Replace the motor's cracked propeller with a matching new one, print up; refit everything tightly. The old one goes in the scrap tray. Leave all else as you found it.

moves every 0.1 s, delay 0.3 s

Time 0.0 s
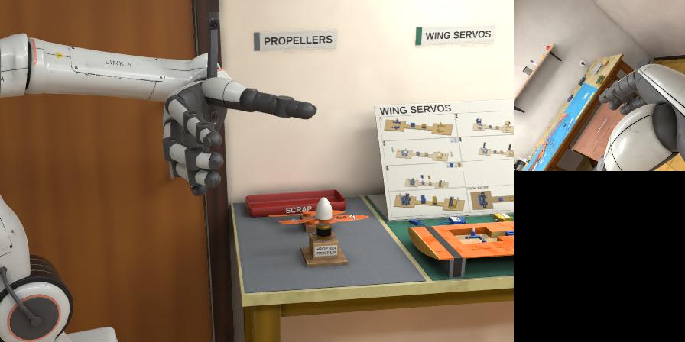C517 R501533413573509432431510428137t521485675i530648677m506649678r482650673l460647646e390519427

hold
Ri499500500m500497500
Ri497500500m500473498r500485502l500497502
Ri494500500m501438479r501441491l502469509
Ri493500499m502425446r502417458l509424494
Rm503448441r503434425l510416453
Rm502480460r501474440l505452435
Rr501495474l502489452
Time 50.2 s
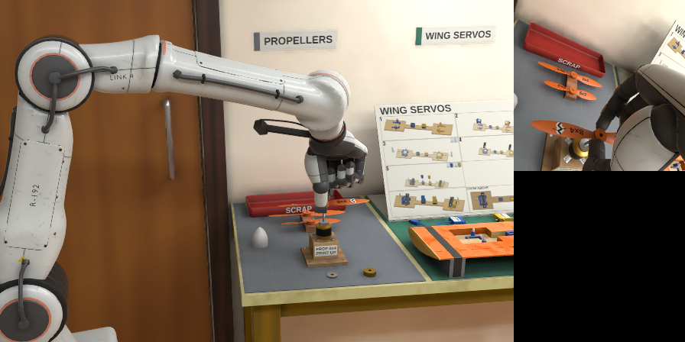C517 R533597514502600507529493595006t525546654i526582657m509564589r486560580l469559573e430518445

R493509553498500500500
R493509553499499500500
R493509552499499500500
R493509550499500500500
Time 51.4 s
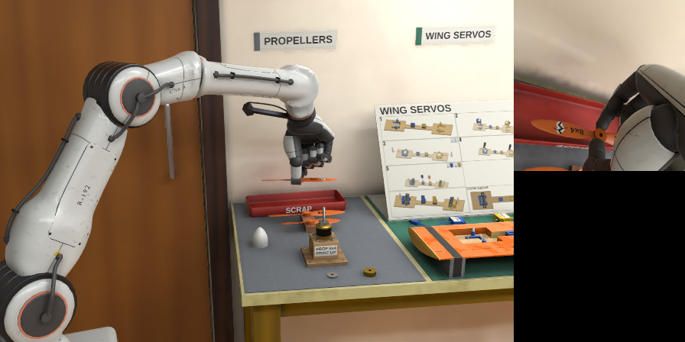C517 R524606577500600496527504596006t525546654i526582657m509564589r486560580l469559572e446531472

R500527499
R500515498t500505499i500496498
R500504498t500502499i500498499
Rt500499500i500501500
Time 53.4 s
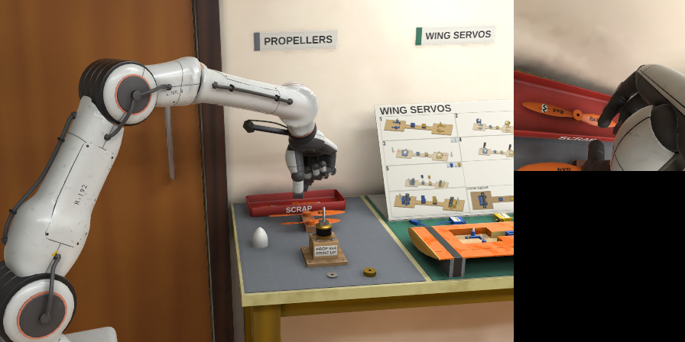C517 R527613571502600503532497595009t525544654i525587656m509562603r487557591l469556583e445529470

Rt499499501i499502501
hold
Rt500500501r500500501
R499499499
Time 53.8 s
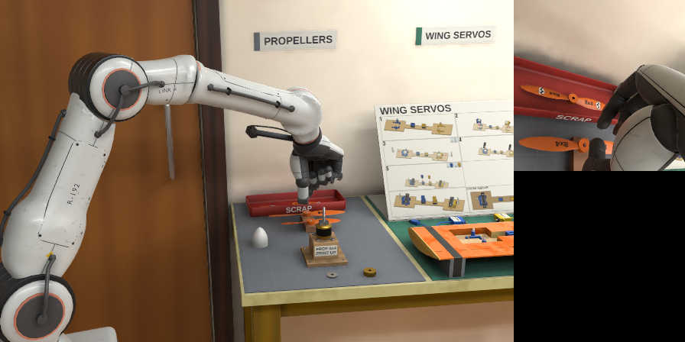C517 R528613564502600505535494594007t525546654i525586656m509561603r486557592l470556583e442526464

hold
R499498499
hold
hold
hold
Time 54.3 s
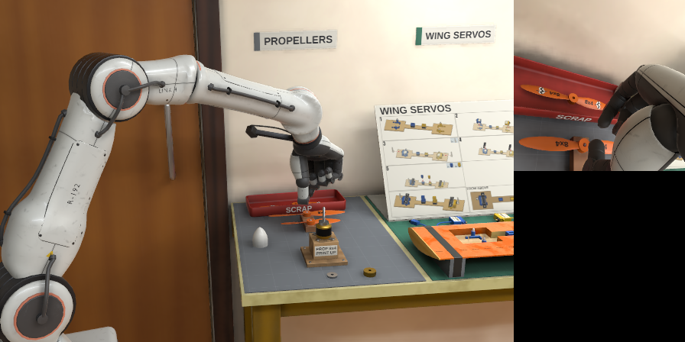C517 R529613564502600505535495594009t524545655i525588657m509562605r486557594l469556585e442526465

R499504498
R498509498
R498514497
R498515497
R499515497
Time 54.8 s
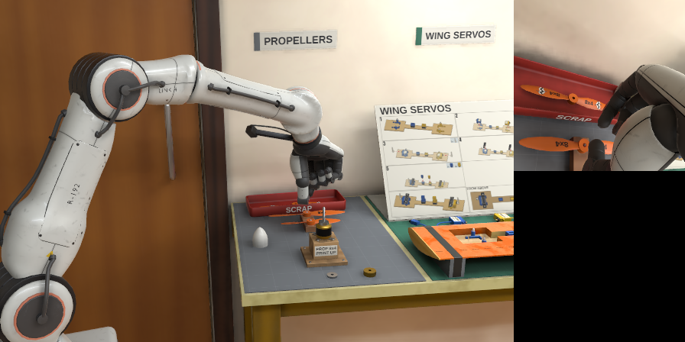C517 R528613564502600505535495594009t525545655i525588657m509562605r486557594l469556585e443526465

R499511498
R499505498
hold
R499499499
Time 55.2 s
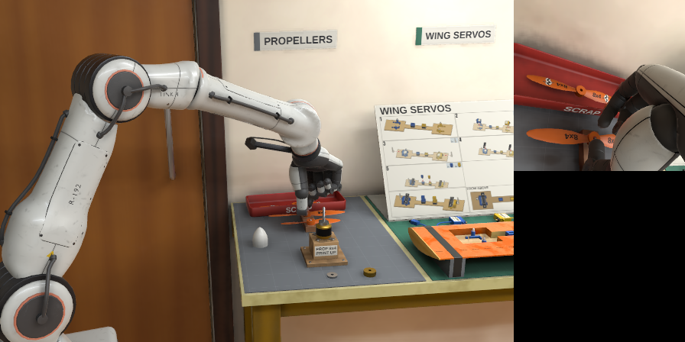C517 R528620563502600505535495594009t525545655i525588657m509562605r486557594l469556585e443527465

Rt500503500i500497500
Rt500505500i501495500
Rt500505500i501495500
Rt500499500i501495500
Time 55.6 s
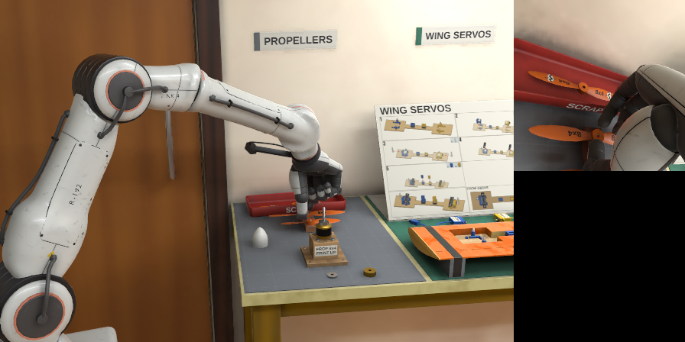C517 R528622563502600505535495594009t525545655i525588657m509562605r486557594l469556585e443527465

Rt500499499i500499499
Rt500502498i500497498m500500498r500500498l501500498
Rt500504498m500499495r500500496l501501496
Rt500504499i500497499r500500496
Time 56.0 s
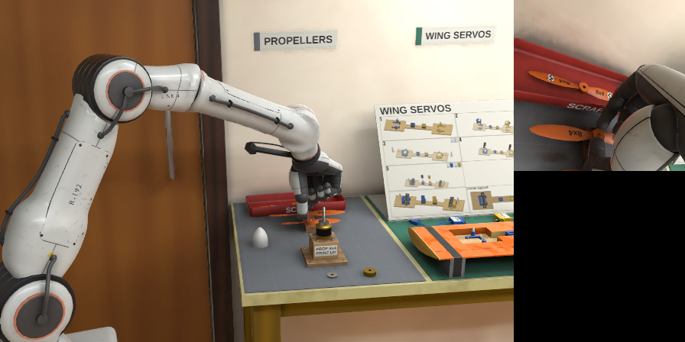C517 R528622563502600505535495594004t524548655i526584657m509562605r486557594l469556585e444527465

Rm500500495r500500496l501501496
Rt501504499m500500495r500500496l500501497
Ri501496499m500500496r500501496l500501497
Rm500501496r500501497l500501497
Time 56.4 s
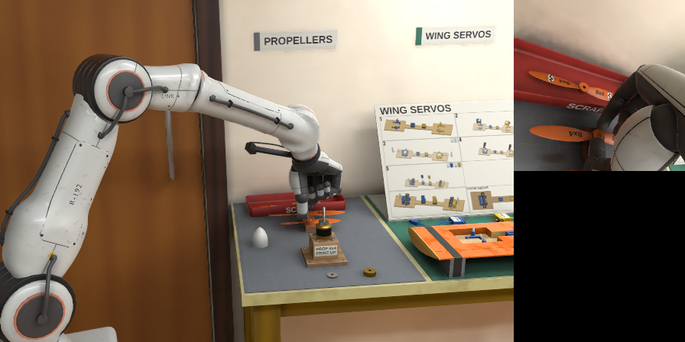C517 R528622563502600505535495594003t524548654i525583656m509561601r486557590l470557581e444527465

R499498499
R499497499m500501498r499502498l500500498
R500496499
R500494499t500505498i500495498m500501498r500501497l500501498
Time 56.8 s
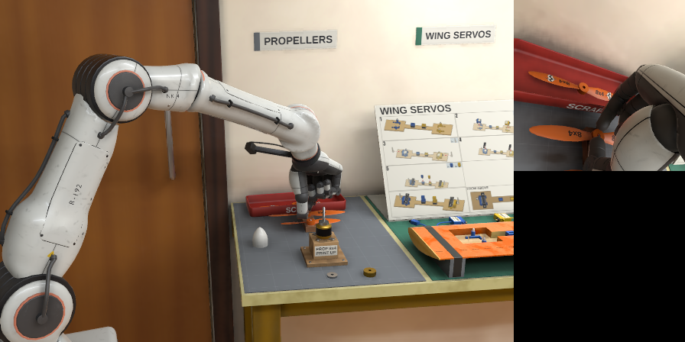C517 R528622563502600505535495594003t525548654i526583657m509562595r486558585l469558577e444527465

R499490498m500501497r500501497l500501498
R499482498
R500468499
R500454498m500501498r500501498l501500499
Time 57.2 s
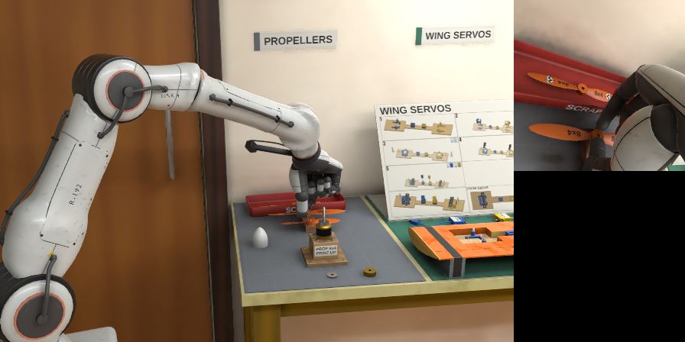C517 R528621563502600505535495594004t525548655i526583657m509563593r486560583l469558575e443527465

R500450492
R500453484
R501468469
R503482455
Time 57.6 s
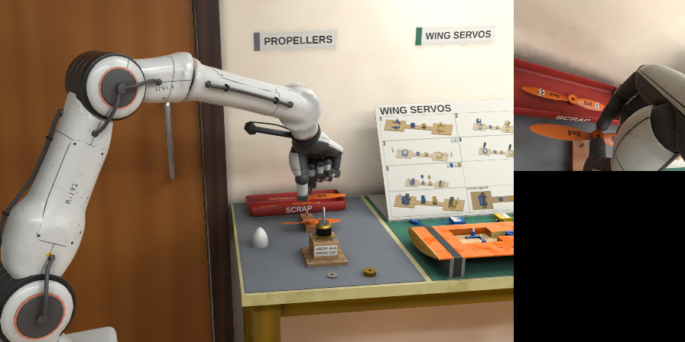C517 R528608563502600505535495594004t524548655i525583657m509564590r486561580l469559573e441525463

R503494448
R503498448
R503501448
R503500448
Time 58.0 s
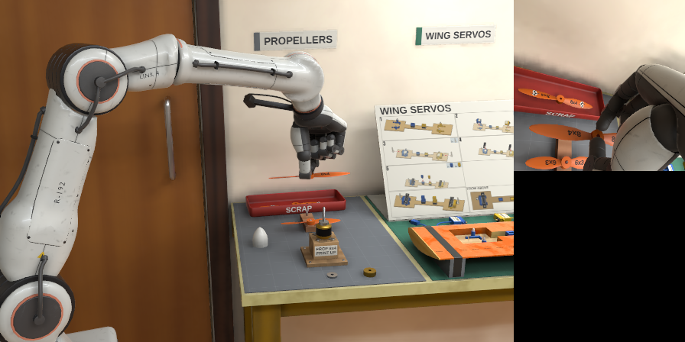C517 R529593551503600505535494594004t524548655i525583657m509564589r486561580l469559572e436522456

R503500447499501501500
R503501450
R502505466
R500507483
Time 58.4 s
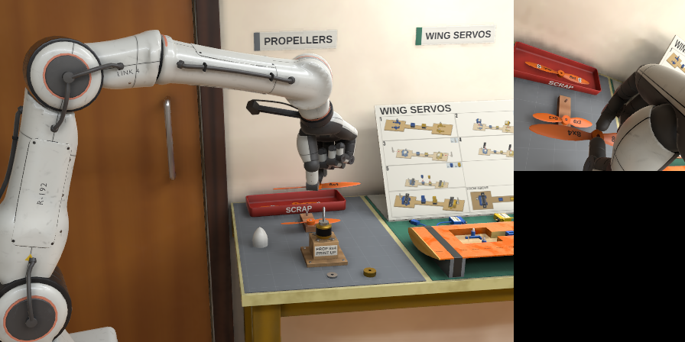C517 R531593532503600506535494594004t524548655i525583657m509564589r486561580l469559572e430519448

R500506493
hold
hold
R499500499499500500500
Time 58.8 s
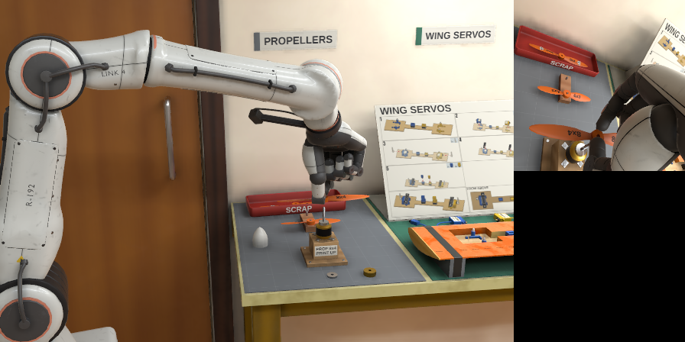C517 R532594514502600506536493593004t524548655i525583657m509564589r486561580l469559572e427518444

hold
hold
R499500500
R499502500
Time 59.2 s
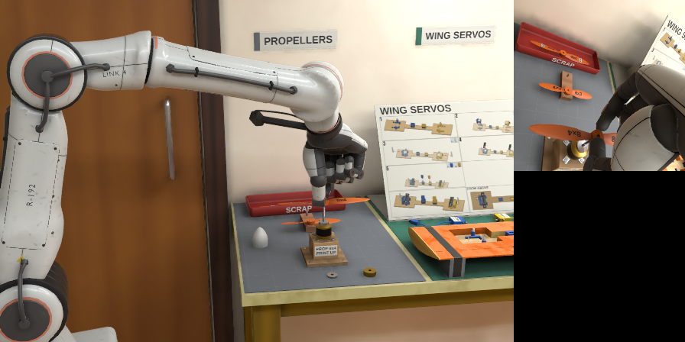C517 R532595513502600505536495593004t524548655i525583657m509564589r486561580l469559572e427518444

R499502499
R499502499
R500503499
R500504499
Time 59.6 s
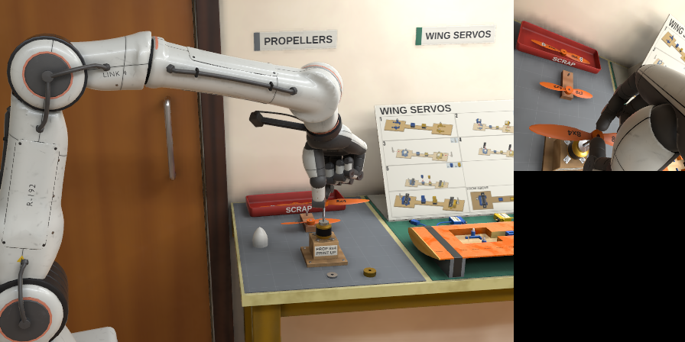C517 R532596514502600504536495593004t524548655i525583657m509564589r486561580l469559572e427518444

R499505499
R499507499
R499510499
R499511499
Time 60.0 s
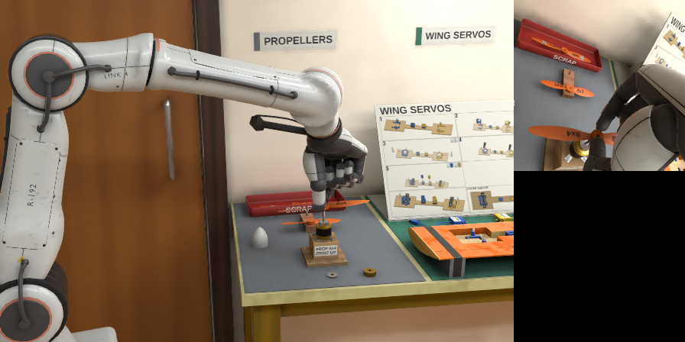C517 R532598513502600504536495593004t524548655i525583657m509564589r486561580l469559572e428518445

R499510500t501504499i501495497
R499507500t501503499i501496498
R499504499t500501500i500499500
R498501499t500500499i500501500
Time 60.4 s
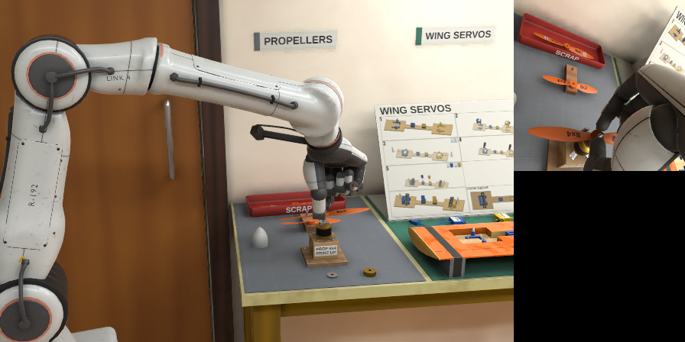C517 R532602513502600504536495593004t524548655i525583657m509564589r486561580l469559572e429518445

Rt500499500i500502500
Rt500497500i500503500
Rt500494500i499506500m500499505r500499502l500499502
Ri499507500m500498510r500499505l500499505
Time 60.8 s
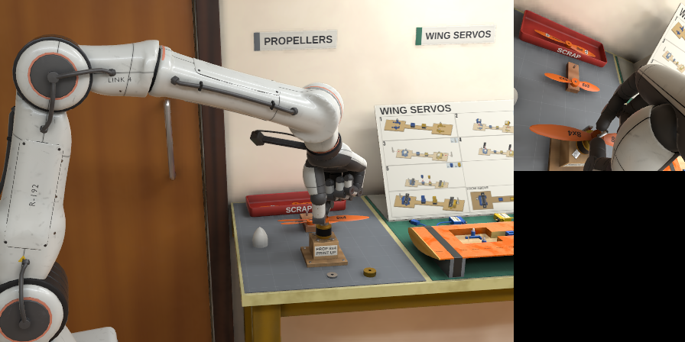C517 R532604513502600504536495593005t524548654i525583657m509564589r486561580l469559572e429518445

Rm500497511r500498505l501496506
Ri500502499m499500508r500498509l501498507
R500489499m499500506l500500505
R500473499t501503500i500499499m500500505r500499507l501500505
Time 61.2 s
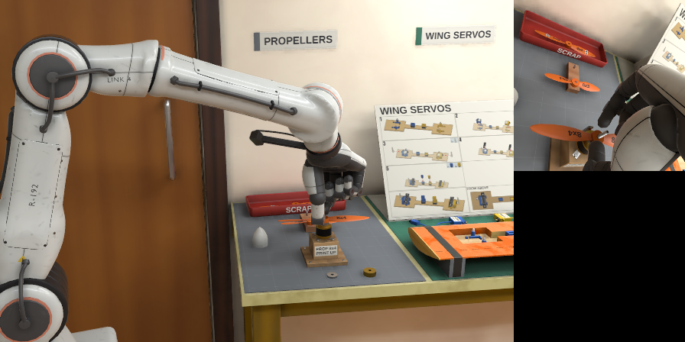C517 R532604513502600504536495593013t524543654i525590657m509562597r486560583l469558576e429518445

R500470494500504500500m500500503
R500480487501511500500t500504499i500497499m500500498r499500500l501500500
R500491482501516500500t500499500i500500501m500501500r500500501l500500501
R501497479500518499500t500501500i500498500m500500499r500500499l500500499
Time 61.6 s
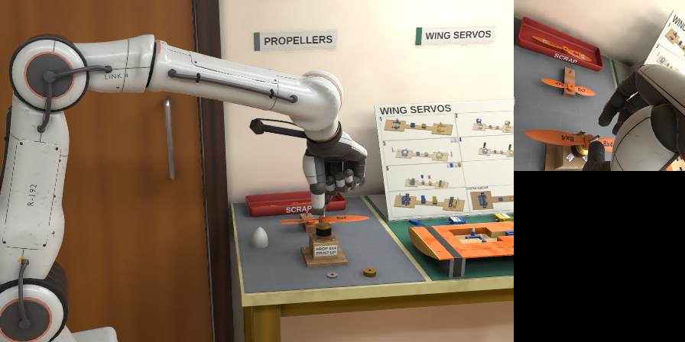C517 R532599513502600505536495593013t524543654i525591656m509562604r486558592l469556583e428518445

R501499479500518499500t500500501m500500502r500500501l500500501
R501499479500518499500t500501500m500500501
R501500481500518499500t501503499i501496499m500500497r500500497l501501498
R501502482500518499500t500500499i500499500m500500501r500499500l501500500
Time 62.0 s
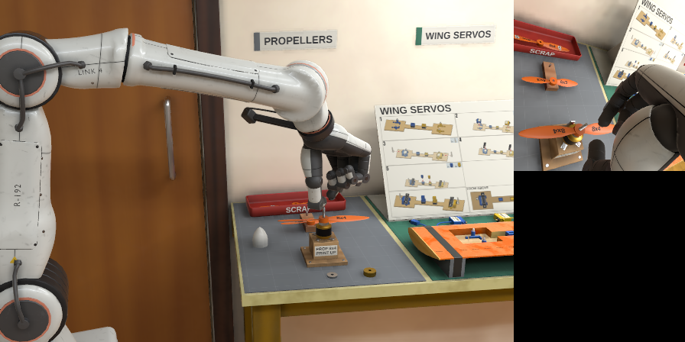C517 R533594507503600505555494583011t524545654i525590657m509562604r486557593l470556584e420517442

R500506483499518499500t500502499i500498499m500500499r500500499l500500499
R500509484499517500500t500499501i500501501m500500503r500500502l500499502
R500522487499512500500t500499501
R501539490499505499500
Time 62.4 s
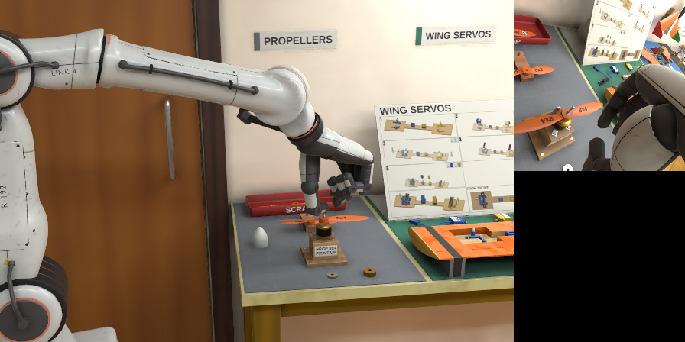C517 R534595497505600505578493562007t525546654i525588656m509561604r486557592l470556583e412516439

R500548494
R500544498
R499530499
R499512499
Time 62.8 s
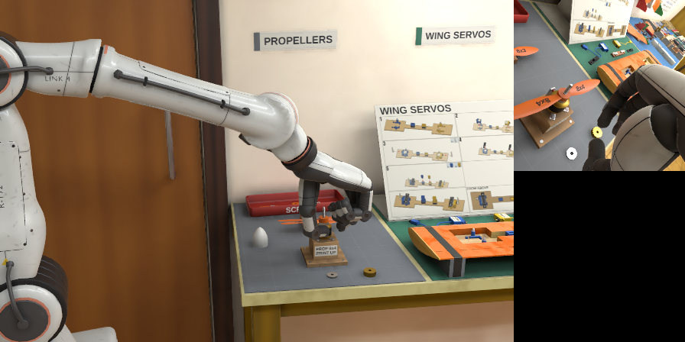C517 R534607492506600504586493550008t525546654i525589657m509561606r486557594l470555585e410516439

hold
hold
hold
hold
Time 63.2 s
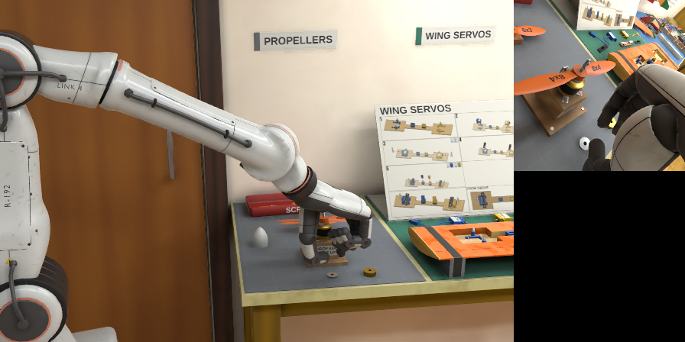C517 R535618492506600503586493550008t525546654i525589657m509561606r486557594l470555585e414516440

hold
R500500501
hold
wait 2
R499504499
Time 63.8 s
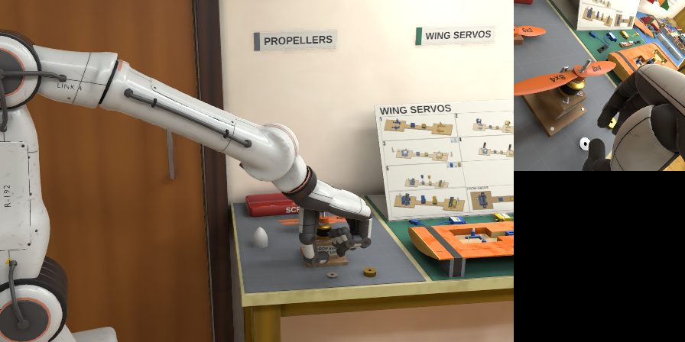C517 R535618492506600503586493551008t525546654i525589657m509561606r486557594l470555585e414516440

R499510499
R499515500
R500516500
R499515500
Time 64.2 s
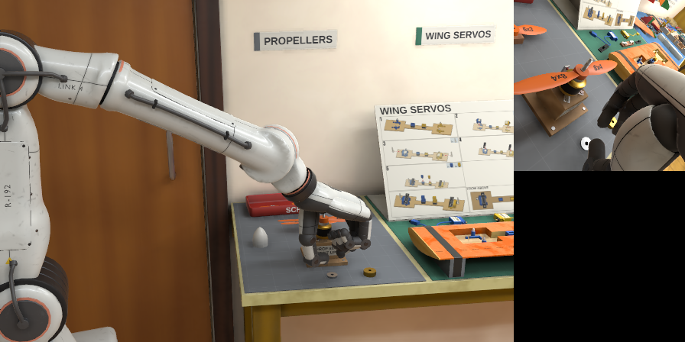C517 R534618492506600503586493551008t525546654i525589657m509561606r486557594l470555585e414516440

R499511499
R499506499
hold
hold
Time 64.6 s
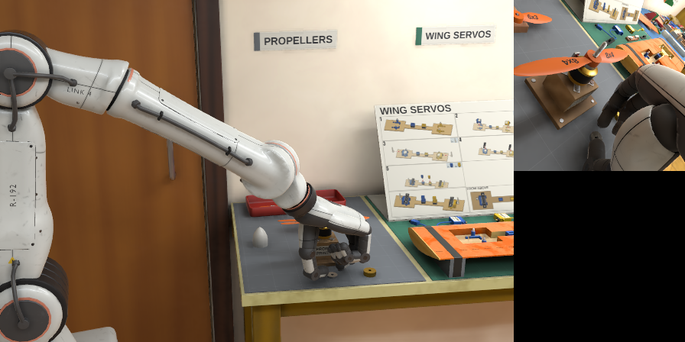C517 R534626492506600503586493551008t525546654i525589657m509561606r486557594l470555585e417516441

Rt500502501i500497500
Rt500504501i500495500
Ri500495500
Rt500503500i501494499
Rt500498500i500499499
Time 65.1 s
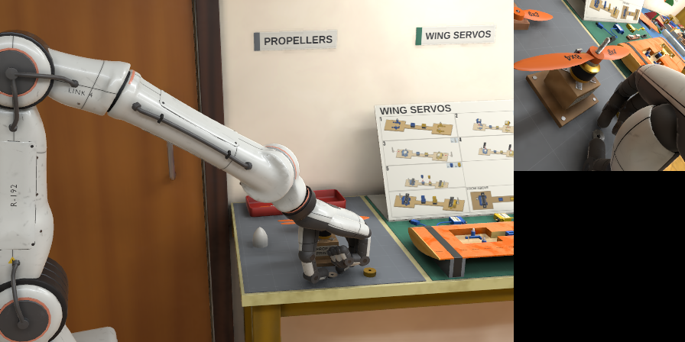C517 R534627492506600503586493551007t525546654i525588657m509561606r486557594l470555585e418516441

R500501500t500500499i500497498m500501499r500500499l500500499
Rt500503498i500496498m500500496r500500496l501501497
Ri501496498m500499495l501501496
Rt501505498i501495498m500500495r500500496l501501496
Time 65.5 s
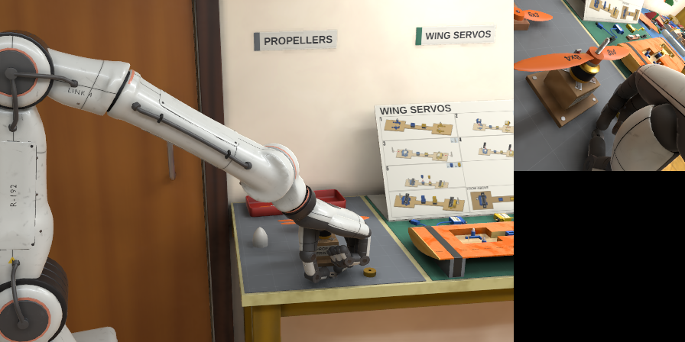C517 R534627492506600503586493551003t525549655i526584657m509561606r486557594l470555585e418516441

Rt501506498i501494498m500500495r500500496l501501496
Rm500500496r500500496
R499499500m500500496r500501496l500501497
R499495500m500500496r500501496l500501497
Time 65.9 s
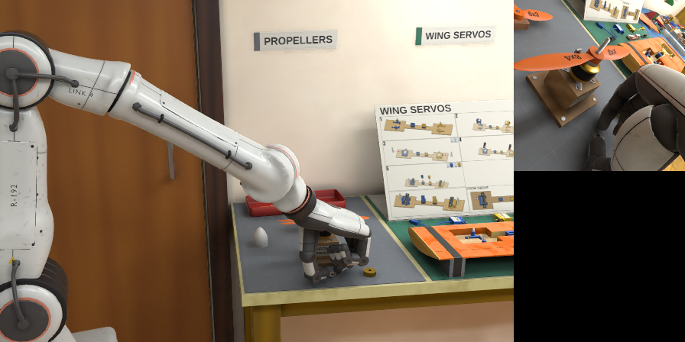C517 R534627492506600503586493551003t525548654i526583656m509561600r486557590l470556581e418516441

R499488499t501505498i501495498m500500496r500501496l500501497
R500473499t500503499i500497499m500501496r499501497l500501497
R500460499t500502499i500498499m500502499r499502499l500500499
R500451500t500503499m500501501l500500501
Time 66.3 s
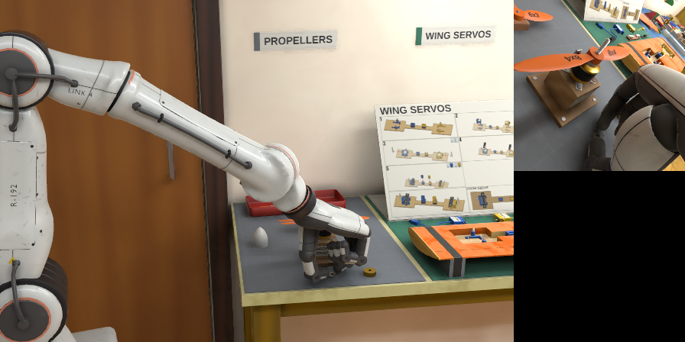C517 R534626492506600503586493550003t525548654i526583657m509561595r486558584l470558576e417516441

R499450502i501497498
R499453513t500504499i501496498m500501500l501500500
R498462526t500504498m500501498r500501498l501500499
R497477539t500505498l500501498
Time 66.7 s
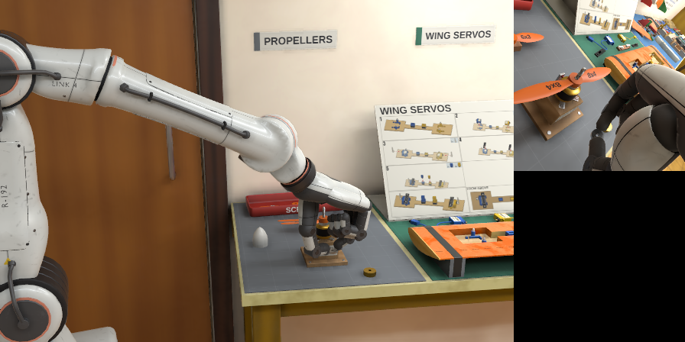C517 R534611492506600503586493550004t525548654i525583657m509563592r486559582l469558574e411516439

R496492545t501506497i501495497m500500498r500501498
R497503535
R498506518501500500500i501494498m500500499
R499505506
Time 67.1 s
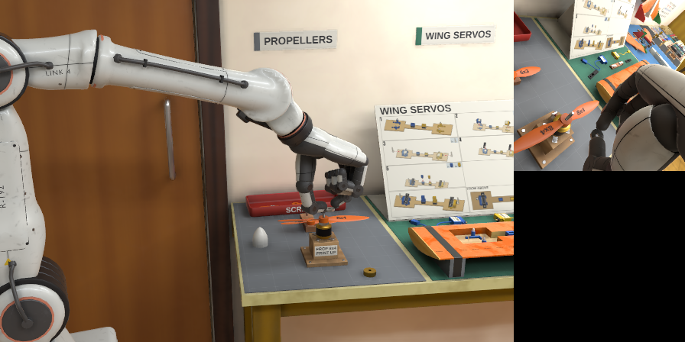C517 R533595503506600503586493550004t525549654i526583657m509564591r486560581l469559574e410516439

Rt500505498i501495498m500500499r500501499
Rt500503499i500496498
Ri500497498m500500502r500500501l501499501
Rm500499504r500499503l501499502
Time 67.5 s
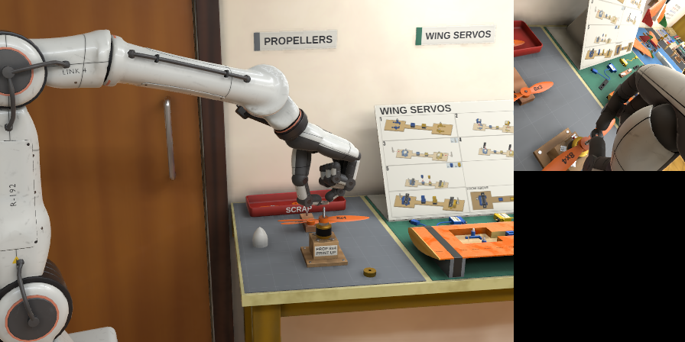C517 R532597513506600503586494550004t525549654i526583657m509564590r486560580l469559573e414516441

Rm500499504l501499503
R500499498m500499503r500499502l501499502
hold
hold
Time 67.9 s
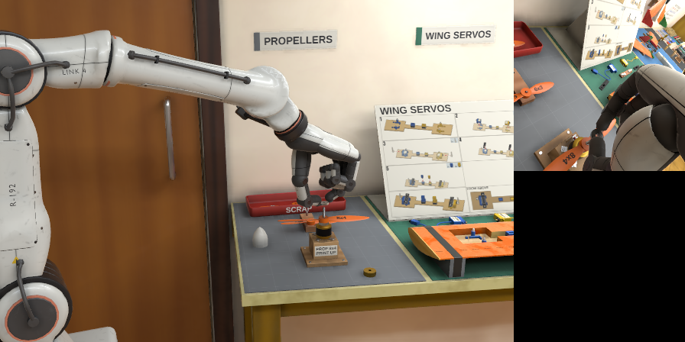C517 R532597513506600503586493550004t525549654i525583657m509563591r486560581l469559574e414516441

hold
R499501498504500503500
R499503497507500506500
R500503497506500504500r499500501l500500501
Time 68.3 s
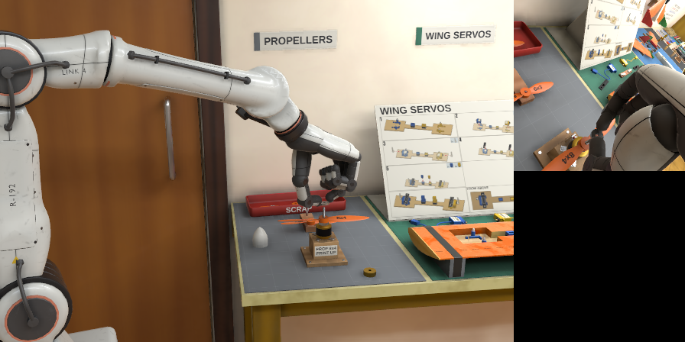C517 R532597513506600503586493550003t525549654i525583657m509562594r486559583l470558576e414516441

R500502499
R499503499l501500500
R499505499
R499507499
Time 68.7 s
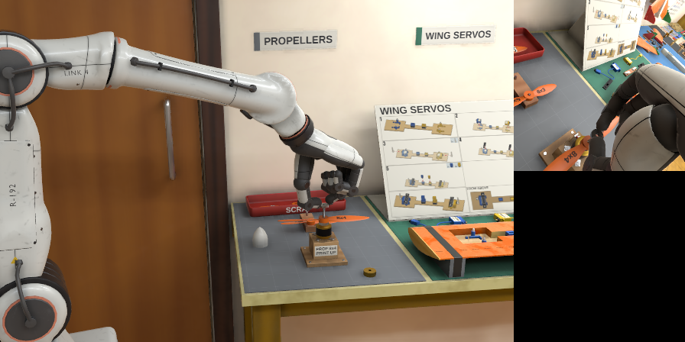C517 R532598512500599511586494550003t525549654i525583657m509562594r486559584l469558576e415516441

R499508499
R499508499m500500501
R499508499t500502499i501497499
R500505499t500501500i500499500m500501500
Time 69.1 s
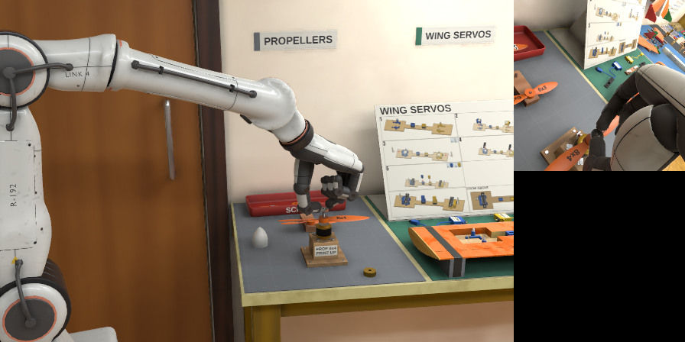C517 R532601513500599511586494550003t525549654i525583657m509562594r485559584l470558576e415516441

R500502499t500499500i500501500m500500499l500500501
R499500499t500498500l500500501
Rt500497500i500502500l500500499
Rt500493500i499508500m500499505r500500503l500500502
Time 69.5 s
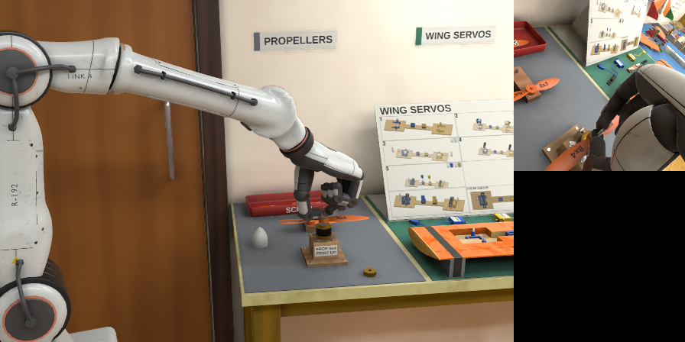C517 R532604512500599511586494550003t525549654i526583657m509562595r485559584l470558576e416516441

Rm500500508r500501504
Rm499500508r500501505
Rm499500506r500500503l501500502
R500491499i500500499m500500503r500500503l501500502
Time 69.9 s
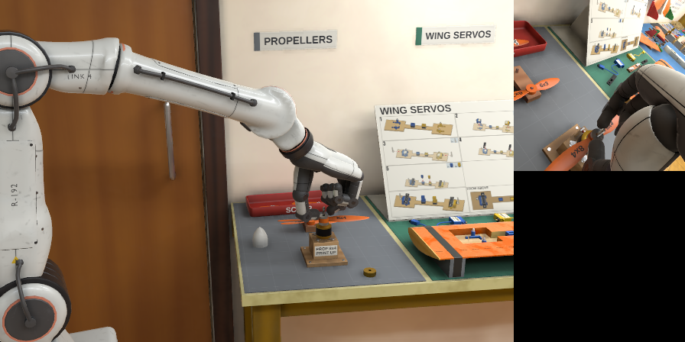C517 R532604512500599511586494550011t525544654i525589657m509561597r485559586l469557578e416516441

R500477499m500500502r500499502l500500502
R506472493499500500500r500499502l500500502
R519480481498500499500
R529491471497500499500r500499501l501499502
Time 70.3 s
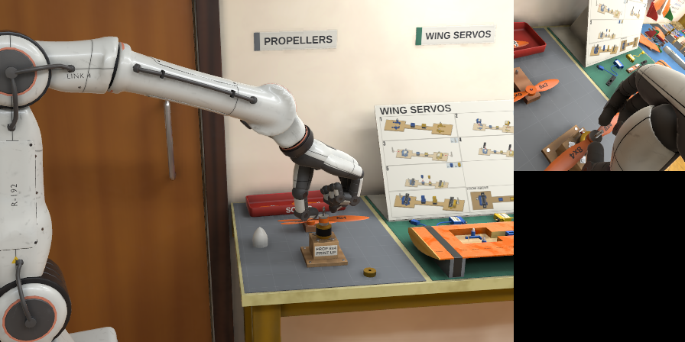C517 R532601512500599511586494550015t525541654i525592657m509561604r486560591l469557581e415516441

R533497468497500498500r500499501
R532504468496500497500r500499501
R529515471496500497500r500499501l501499501
R522528478
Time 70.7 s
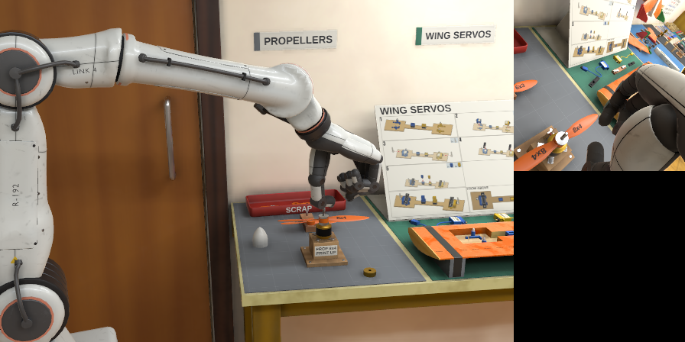C517 R542594504502600507586495550015t525541654i525592656m509561605r486558593l469557583e418516442

R511540489
R502543497499501499500
R499538499
R498527500
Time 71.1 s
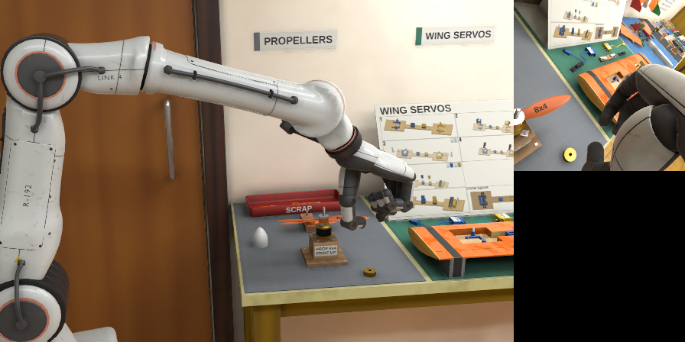C517 R553603493504600504586495551015t525541654i525592656m509561605r486557594l470555584e426518443

R498512500
R498502500
hold
hold
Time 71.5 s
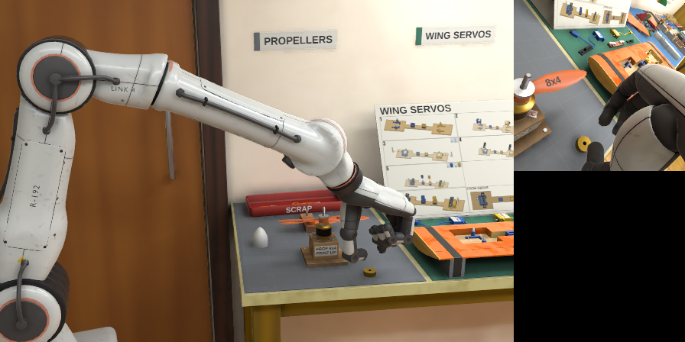C517 R554617493505600503586495550015t525541654i525592656m509561605r486557594l470555584e431519444

hold
hold
R499499500
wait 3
R499505500
R499511500
